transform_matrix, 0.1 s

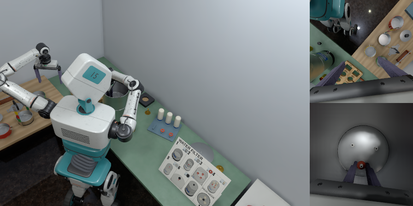R 499 44 189, 0 0 -100, -100 0 0, 33. L 301 386 406, 0 0 -100, -32 95 0, 128. Base. Camera -756 -521 1586, 69 11 -72, 28 -95 11
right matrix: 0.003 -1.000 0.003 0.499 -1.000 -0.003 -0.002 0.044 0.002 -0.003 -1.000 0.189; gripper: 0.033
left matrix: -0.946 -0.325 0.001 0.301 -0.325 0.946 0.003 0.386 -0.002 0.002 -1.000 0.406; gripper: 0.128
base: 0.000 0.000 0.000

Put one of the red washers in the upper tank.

right matrix: -0.002 -1.000 0.003 0.499 -1.000 0.002 -0.003 0.044 0.003 -0.003 -1.000 0.188; gripper: 0.048
left matrix: -0.946 -0.325 0.001 0.301 -0.325 0.946 0.002 0.386 -0.001 0.002 -1.000 0.406
